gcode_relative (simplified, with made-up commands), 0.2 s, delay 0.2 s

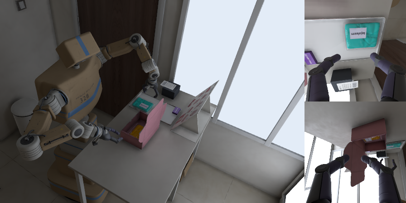R 399 -201 195, 51 60 -62, -76 65 1, 26, tips 0 -21 146, 0 21 146. L 420 286 145, -9 19 -98, -98 15 12, 68, tips 0 43 146, 0 -42 146. Base. Camera 773 -1043 1297, -18 73 -66, 94 32 10

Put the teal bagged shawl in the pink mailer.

T1 G91 G1 X0.0 Y0.0 Z0.0 A0.0 B0.0 C0.0 S25.7
T2 G91 G1 X-0.2 Y-1.4 Z-36.9 A0.0 B0.0 C0.0 S68.2
